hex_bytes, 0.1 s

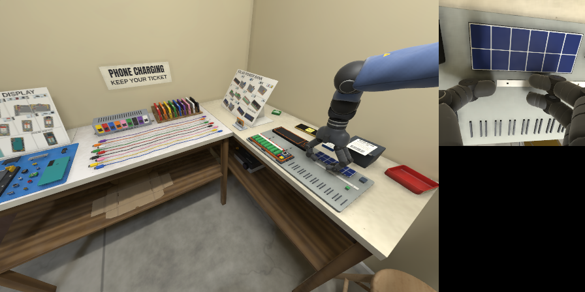R 443 451 470, 6 99 -9, 50 -11 -86, 46, tips 0 -35 159, 15 33 160, -15 34 160. Camera 475, 0 60 80, 100 0 0

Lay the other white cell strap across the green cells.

801801816800800800B21800800800800800800800800800
